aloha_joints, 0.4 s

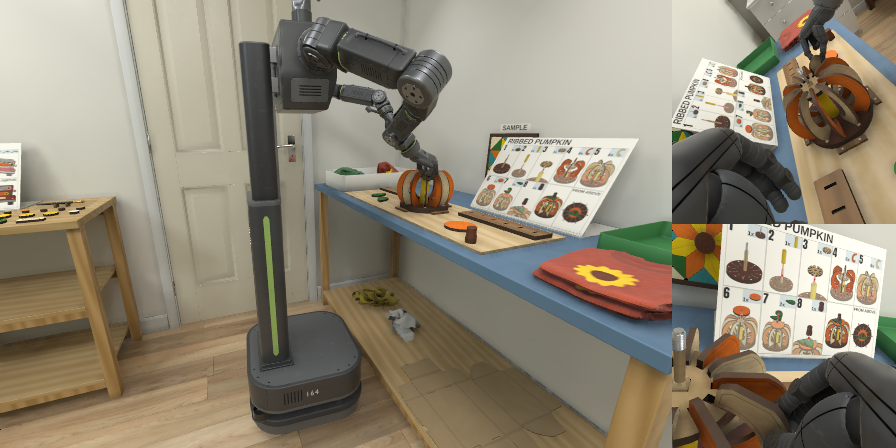R joints 57 53 -103 124 1 -72 136, 443 -158 938, 25 34 -91, 86 -51 4, 0, tips 13 34 104, 20 46 105, 5 47 104, -9 36 47, -18 35 43. L joints 85 64 -98 104 108 -47 -41, 486 213 1061, 0 0 -100, -33 94 0, 14, tips 13 -26 105, 20 -53 105, 5 -53 105, -8 -34 56, -18 -33 50. Torso joints 860. Base. Camera -162 -1119 1088, 26 92 -28, 96 -28 -1
[1.480, 1.116, -1.714, 1.824, 1.882, -0.825, -0.709, 0.18, 0.013, -0.026, 0.105, 0.020, -0.053, 0.105, 0.005, -0.053, 0.105, -0.008, -0.034, 0.056, -0.018, -0.033, 0.050, 1.001, 0.928, -1.804, 2.162, 0.022, -1.257, 2.365, 0.00, 0.013, 0.034, 0.104, 0.020, 0.046, 0.105, 0.005, 0.047, 0.104, -0.009, 0.036, 0.047, -0.018, 0.035, 0.043, 0.860, 0.000, 0.000, 0.000]

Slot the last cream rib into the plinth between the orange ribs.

[1.479, 1.114, -1.714, 1.820, 1.885, -0.826, -0.711, 0.18, 0.012, -0.025, 0.105, 0.020, -0.054, 0.105, 0.005, -0.053, 0.105, -0.008, -0.034, 0.056, -0.018, -0.033, 0.050, 0.996, 0.924, -1.803, 2.151, 0.018, -1.250, 2.367, 0.00, 0.018, 0.069, 0.082, 0.016, 0.028, 0.095, 0.004, 0.030, 0.094, -0.009, 0.036, 0.047, -0.018, 0.035, 0.042, 0.860, 0.000, 0.000, 0.000]
